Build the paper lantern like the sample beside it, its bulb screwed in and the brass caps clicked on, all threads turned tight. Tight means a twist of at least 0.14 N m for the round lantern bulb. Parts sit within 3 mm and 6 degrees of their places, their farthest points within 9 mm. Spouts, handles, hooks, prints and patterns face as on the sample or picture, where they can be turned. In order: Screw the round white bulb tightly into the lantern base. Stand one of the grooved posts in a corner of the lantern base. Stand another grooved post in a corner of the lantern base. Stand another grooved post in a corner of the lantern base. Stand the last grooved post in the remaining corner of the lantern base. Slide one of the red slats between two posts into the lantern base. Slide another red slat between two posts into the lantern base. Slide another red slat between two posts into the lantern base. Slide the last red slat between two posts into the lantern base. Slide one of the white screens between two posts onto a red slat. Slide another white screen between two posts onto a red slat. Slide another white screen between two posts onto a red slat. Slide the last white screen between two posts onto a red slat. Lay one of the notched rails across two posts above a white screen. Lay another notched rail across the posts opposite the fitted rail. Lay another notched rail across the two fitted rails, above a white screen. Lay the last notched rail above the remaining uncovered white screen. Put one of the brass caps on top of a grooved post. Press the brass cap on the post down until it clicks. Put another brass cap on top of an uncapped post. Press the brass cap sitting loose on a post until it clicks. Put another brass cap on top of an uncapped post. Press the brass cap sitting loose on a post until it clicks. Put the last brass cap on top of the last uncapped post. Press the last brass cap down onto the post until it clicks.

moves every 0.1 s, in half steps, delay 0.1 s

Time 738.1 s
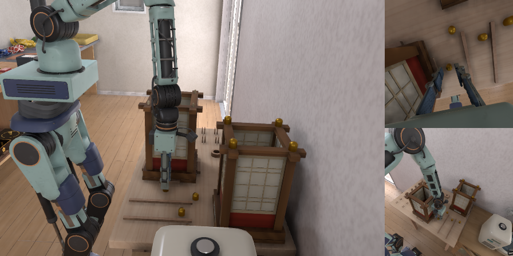C524 R485641454500600499495499400036e470487476

R501518502502500499500
hold
R499500498
R500500500500500500472
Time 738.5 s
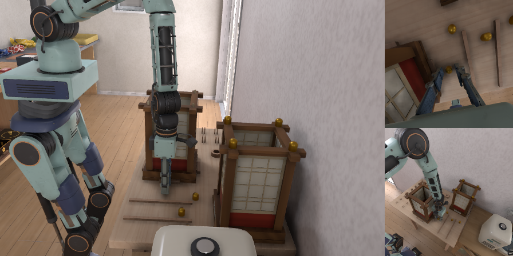C524 R485643454501600500495500400036e470489474

hold
hold
hold
hold
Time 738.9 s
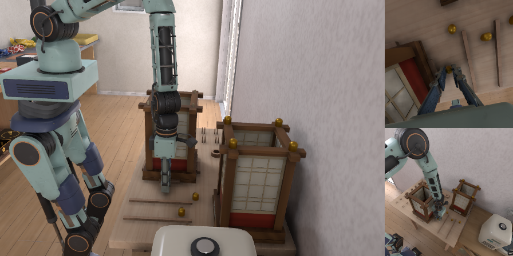C524 R485643454500600500495500400019e470489474

hold
hold
hold
R500476500
R500450500
